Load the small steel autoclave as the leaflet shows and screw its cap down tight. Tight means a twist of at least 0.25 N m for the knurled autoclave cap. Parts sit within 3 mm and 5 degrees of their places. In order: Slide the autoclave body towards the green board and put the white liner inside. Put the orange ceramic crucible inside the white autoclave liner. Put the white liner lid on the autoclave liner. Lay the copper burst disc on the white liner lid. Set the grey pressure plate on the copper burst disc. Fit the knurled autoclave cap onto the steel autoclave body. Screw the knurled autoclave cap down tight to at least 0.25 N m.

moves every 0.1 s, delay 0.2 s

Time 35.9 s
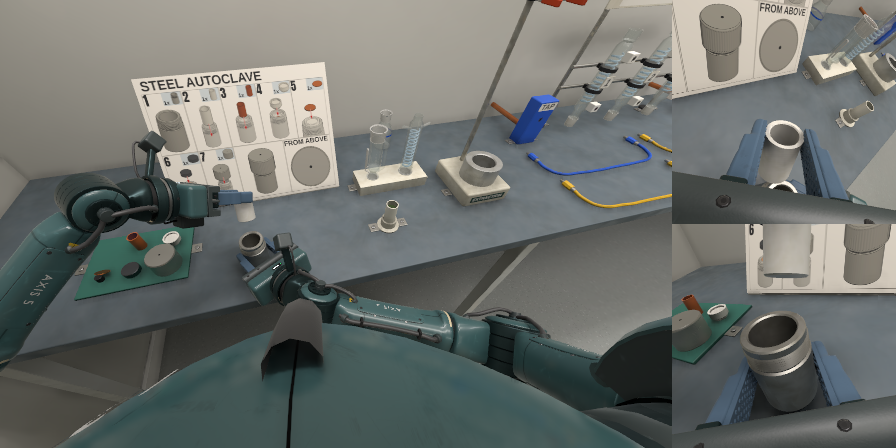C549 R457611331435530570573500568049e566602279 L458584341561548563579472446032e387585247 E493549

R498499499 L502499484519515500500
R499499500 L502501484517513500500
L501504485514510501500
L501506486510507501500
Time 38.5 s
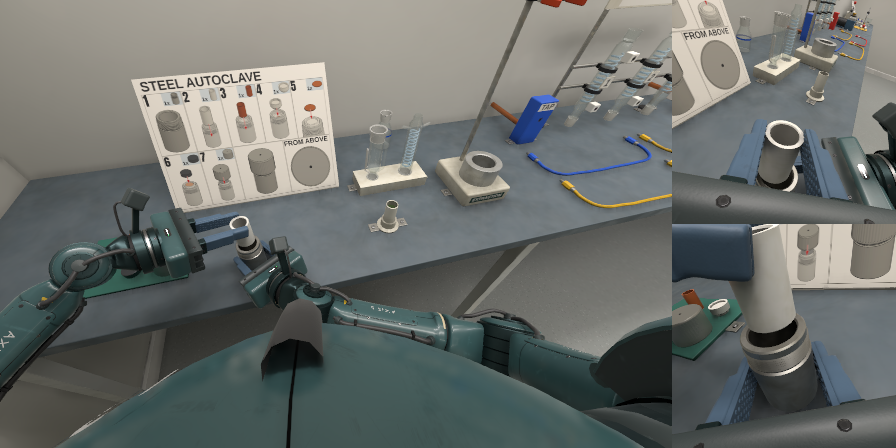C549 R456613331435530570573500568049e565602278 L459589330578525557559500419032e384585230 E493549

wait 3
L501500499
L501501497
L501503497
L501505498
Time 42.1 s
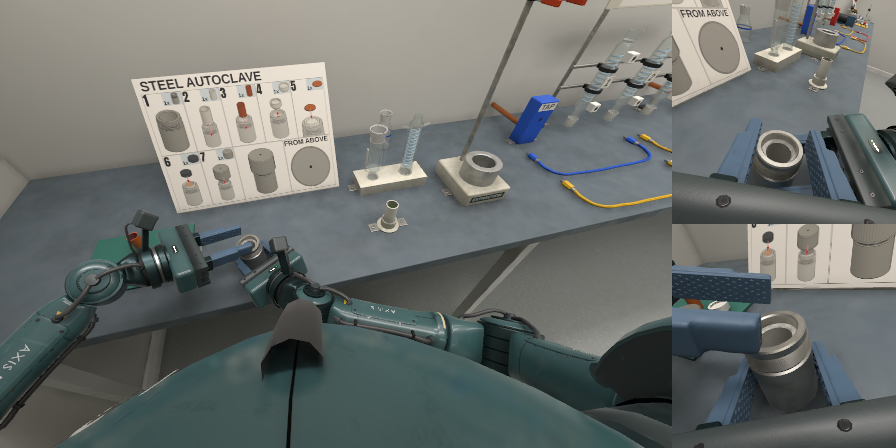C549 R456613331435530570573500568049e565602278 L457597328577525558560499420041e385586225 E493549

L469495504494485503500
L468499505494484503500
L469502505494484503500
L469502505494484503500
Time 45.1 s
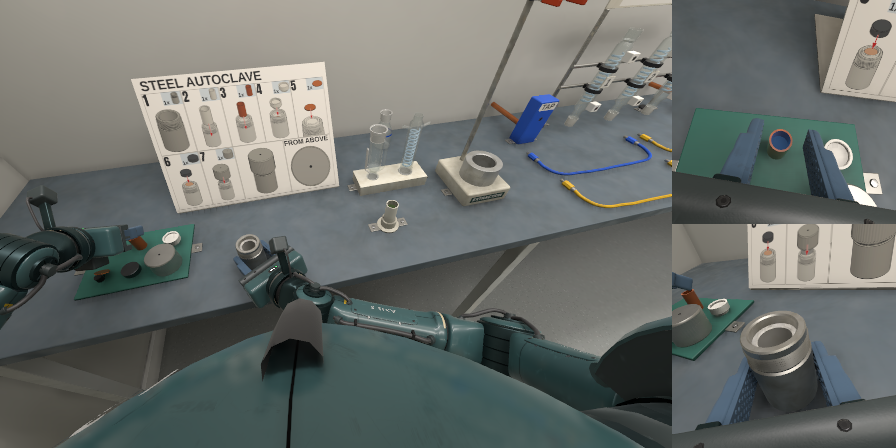C549 R456613331435530570573500568049e565602278 L393607339490565575599501513038e385585224 E493549

L501506500
hold
hold
L499499500500500500478
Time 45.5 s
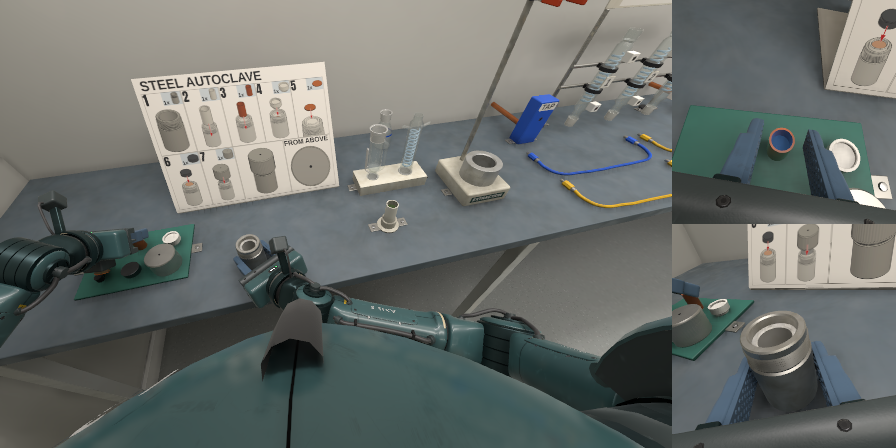C549 R456613331435530570573500568049e565602278 L393609339490565575599501513038e386587224 E493549

hold
hold
hold
hold
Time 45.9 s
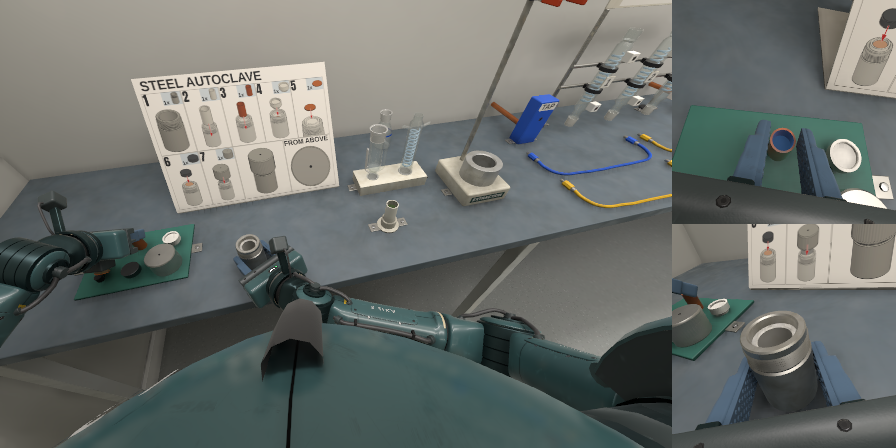C549 R456613331435530570573500568049e565602278 L393609339490565575599501513022e386586224 E493549

hold
L501500499500500500492
hold
L500500500
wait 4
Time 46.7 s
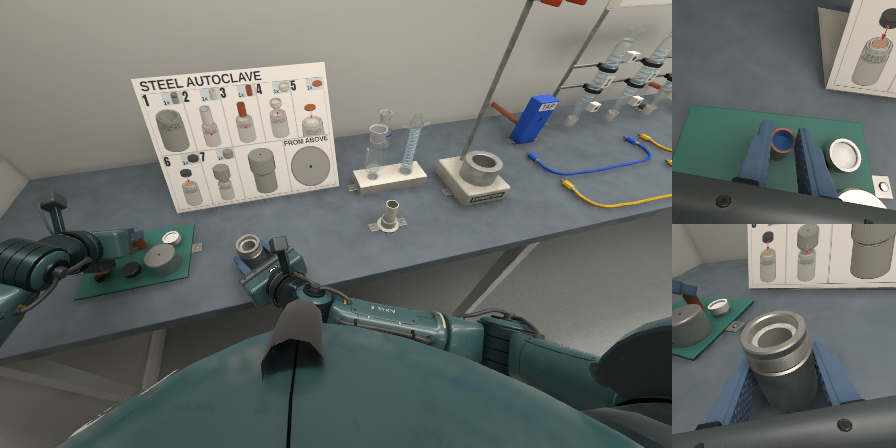C549 R456613331435530570573500568049e565602278 L393609339490565575599501513022e386586224 E493549

L500496500
L501490499500501500500
L504479499501504500500
L509471499500507500500
L519469498500510500500
L530472496500512500500
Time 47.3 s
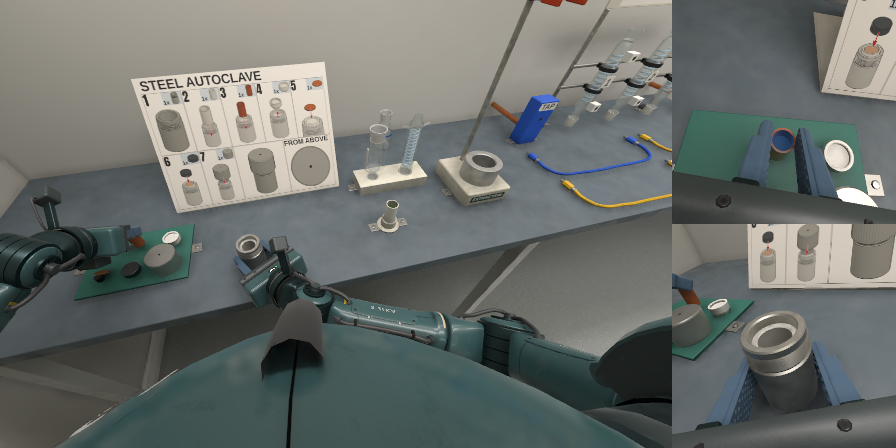C549 R456613331435530570573500568049e565602278 L395601339494565576600501507022e383583225 E493549

L542478494500515499500
L550483493500517499500
L553486493500517500500
L552488492500518500500
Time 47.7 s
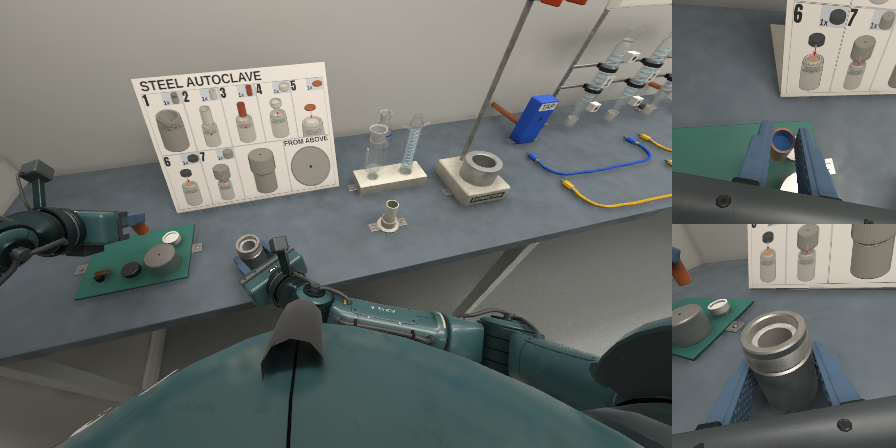C549 R456613331435530570573500568049e565602278 L409592337508565576599500489022e380579228 E493549

L550492493500518499500
L547496493500519499500
L544498494500519500500
L542499494500519500500
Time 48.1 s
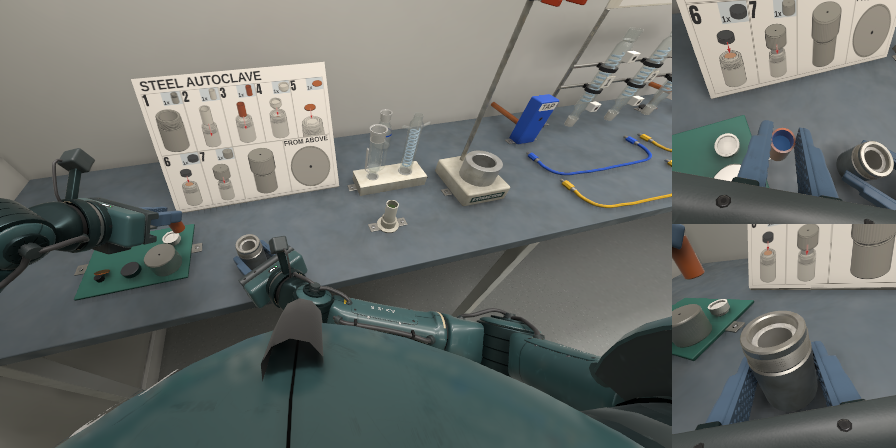C549 R456613331435530570573500568049e565602278 L433587333531564570592500460022e380579234 E493549

L540501494500517499500
L538502494500514499500
L532504494500510500500
L526505496500506500500
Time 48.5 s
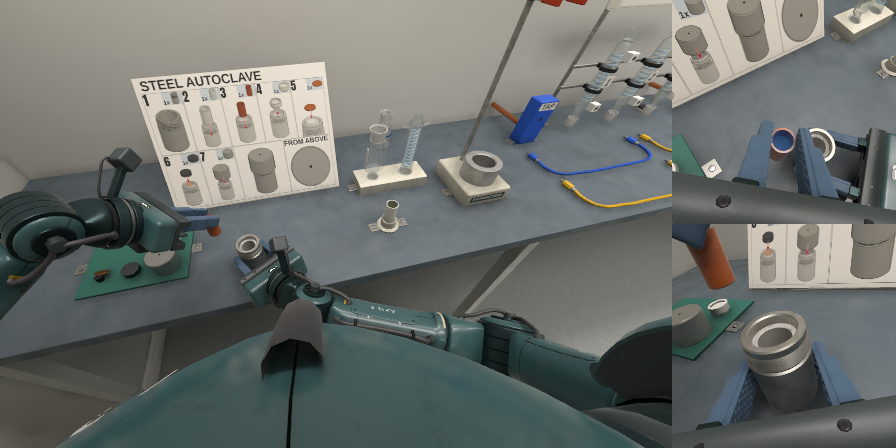C549 R456613331435530570573500568049e565602278 L449587331546564561580500440022e384582241 E493549

L516506497
L508507498500501500500
L503506499
L501504500
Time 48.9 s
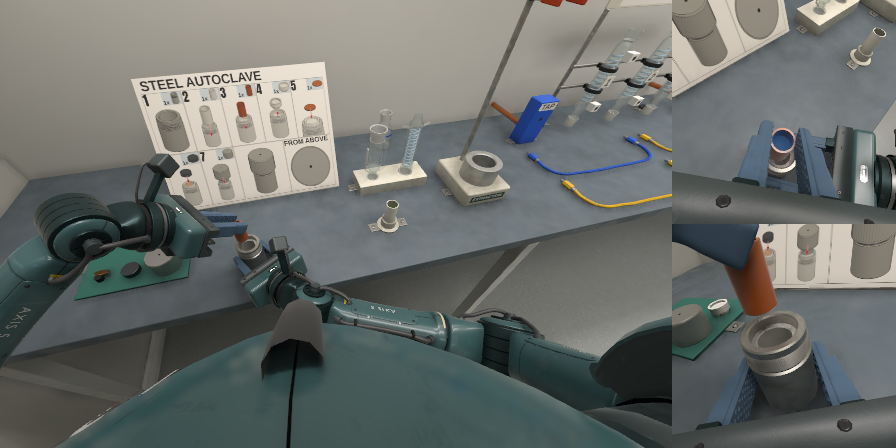C549 R456613331435530570573500568049e565602278 L459590329551564558575500434022e387585244 E493549

hold
hold
hold
L500500500
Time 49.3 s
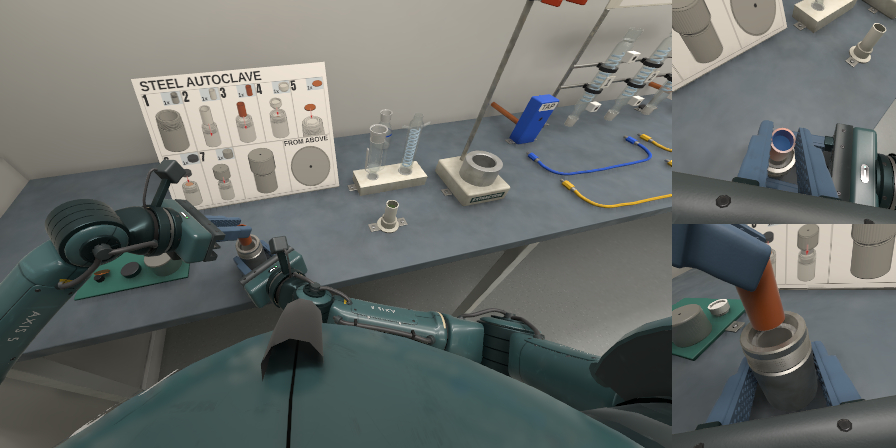C549 R456613331435530570573500568049e565602278 L459591329551564557575500434022e387586244 E493549

L500502500
L501504500
L501505500
L500505499
L500505499
L500506500
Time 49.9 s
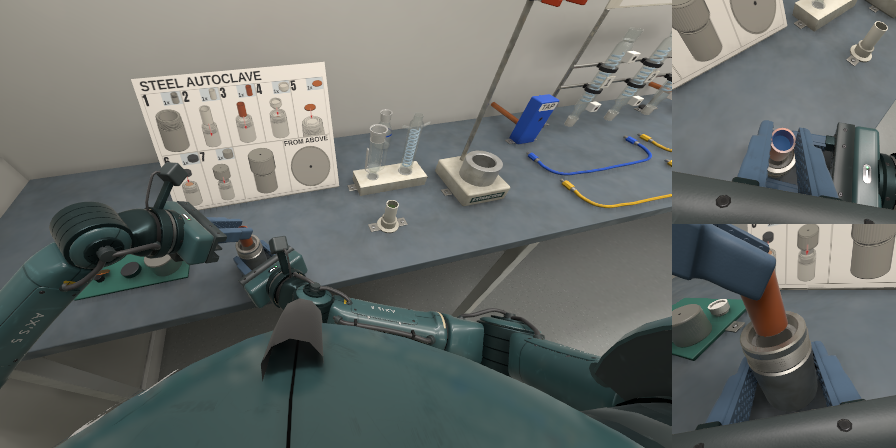C549 R456613331435530570573500568049e565602278 L460593329551564557575500434022e387586243 E493549

L500506500
L500505500
L500505499
L500506499
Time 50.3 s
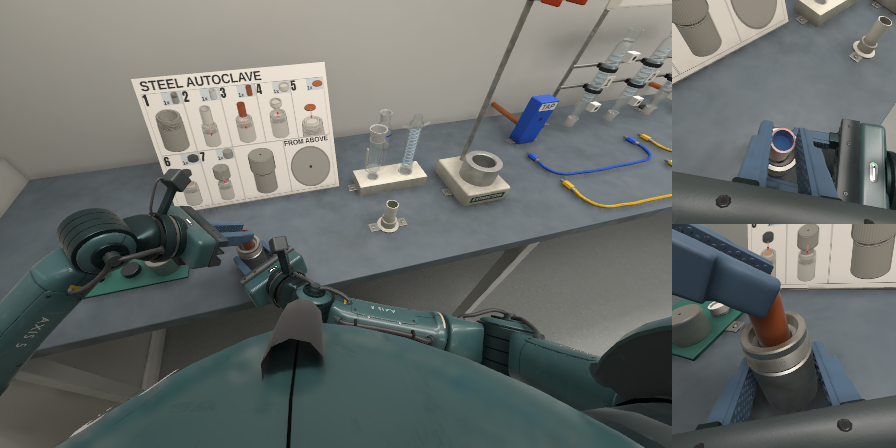C549 R456613331435530570573500568049e565602278 L459595329551564558575500434022e388587242 E493549

L500506500
L500505500
L500505500
L500505500
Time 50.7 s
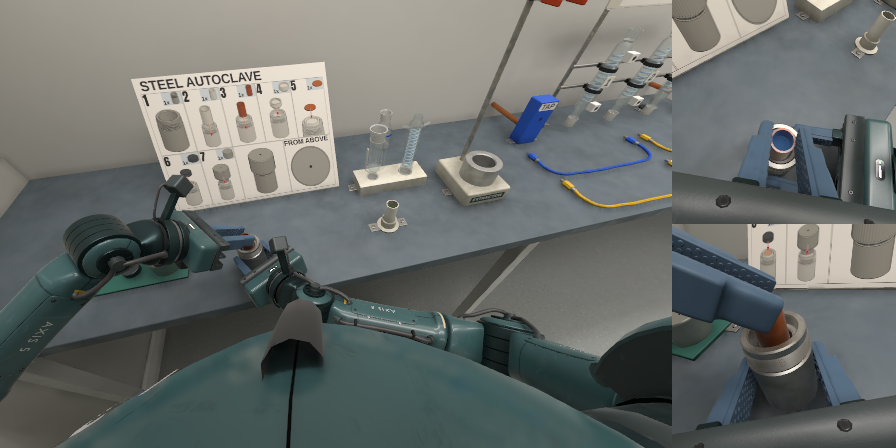C549 R456613331435530570573500568049e565602278 L459598329551564557575500434022e388587240 E493549

hold
hold
hold
L500500499500500500510
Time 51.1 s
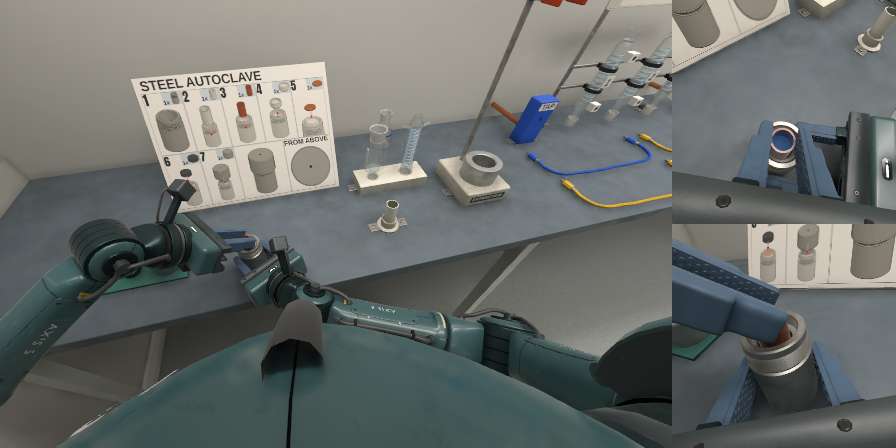C549 R456613331435530570573500568049e565602278 L459600329551564558575500434022e388588240 E493549

L500500500500500499508
L500500500
hold
L500499499
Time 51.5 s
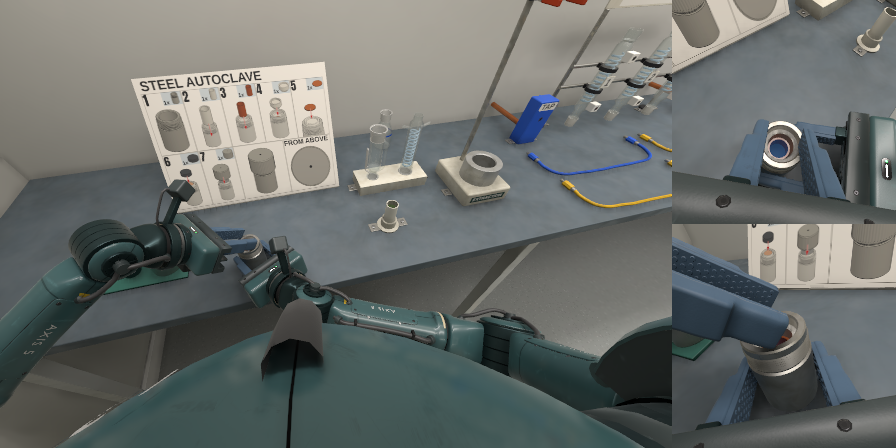C549 R456613331435530570573500568049e565602278 L459600329551564557575500434030e388588240 E493549

L499496498
L496492498500499501520
L490488498500497501500
L482487500499493500500
L475490503498489500500
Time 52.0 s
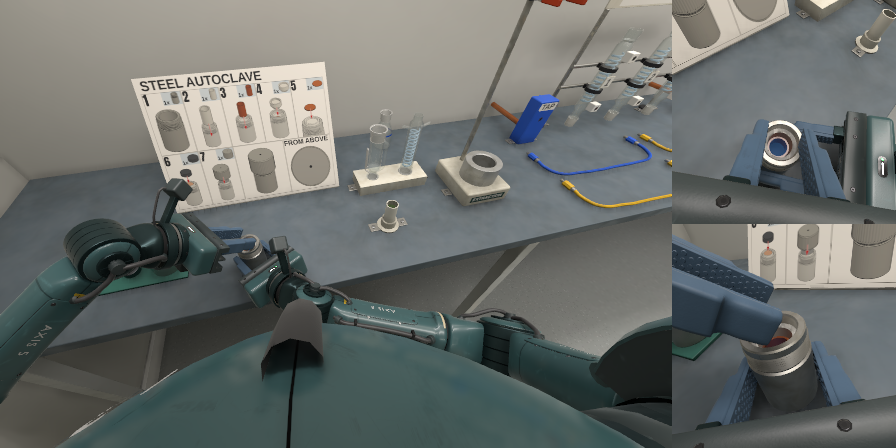C549 R456613331435530570573500568049e565602278 L458597328550564558576500435036e386586239 E493549

L470496506498485500500
L470502507499482501500
L471506507499482501500
L472507507498482501500
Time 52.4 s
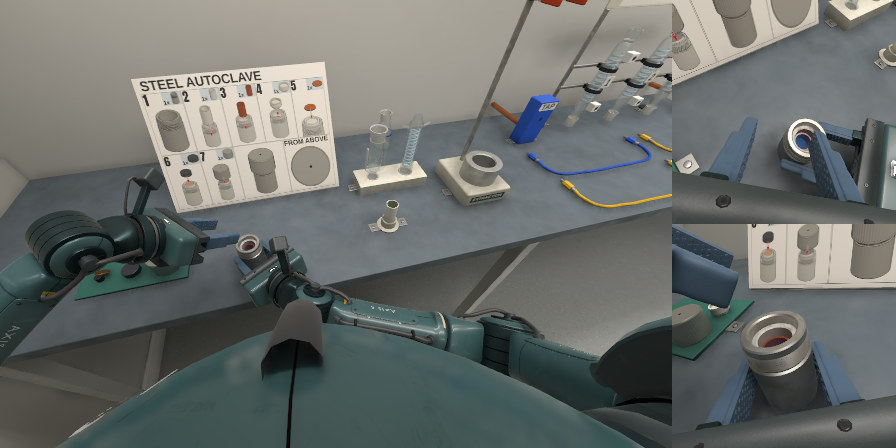C549 R456613331435530570573500568049e565602278 L445595330536566566588499453050e384584236 E493549

L472508507498481500500
L472508507498481500500
L472508506498481501500
L472508505498481501500
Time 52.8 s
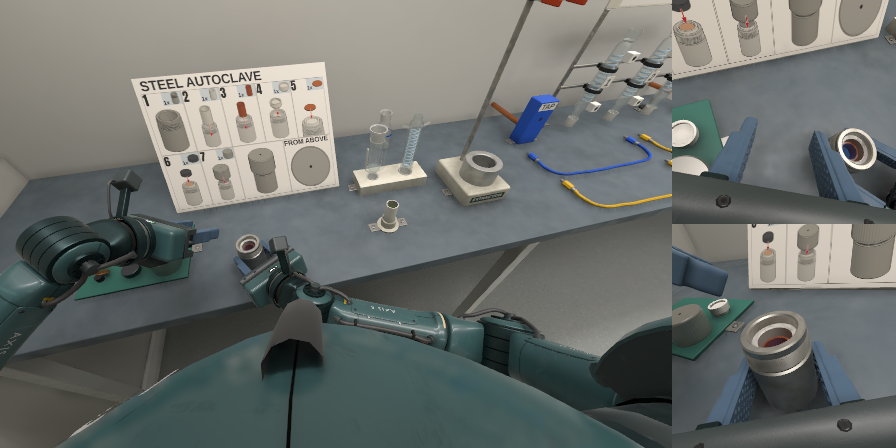C549 R456613331435530570573500568049e565602278 L435598333520568571597498475050e386587234 E493549

L472508505498482501500
L472508506498483501500
L473508505499485501500
L474509504499489501500
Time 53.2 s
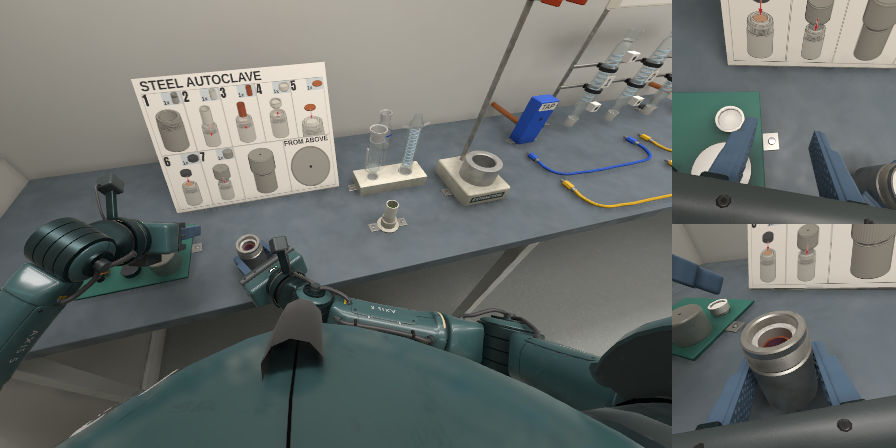C549 R456613331435530570573500568049e565602278 L422601336499571571600499503050e390590235 E493549

L479508503499493500500
L485506502500496500500
L492504501
hold
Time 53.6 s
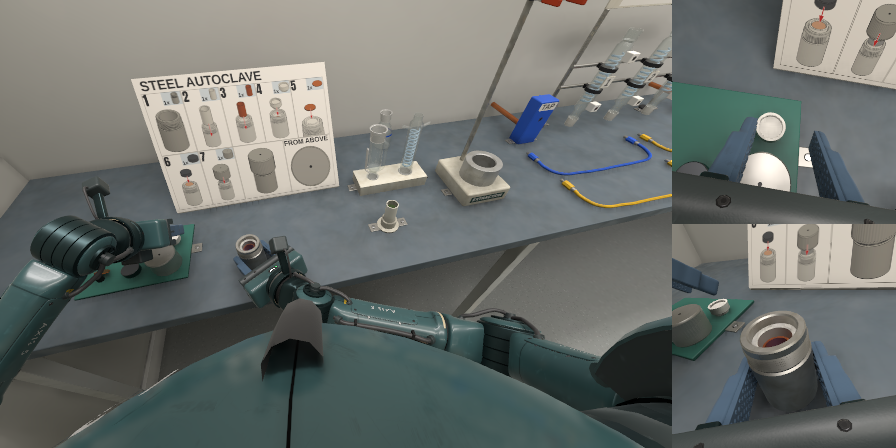C549 R456613331435530570573500568049e565602278 L412605338489572569599499517050e390590234 E493549

hold
hold
hold
L500503503499500500500
L499506506498499500500
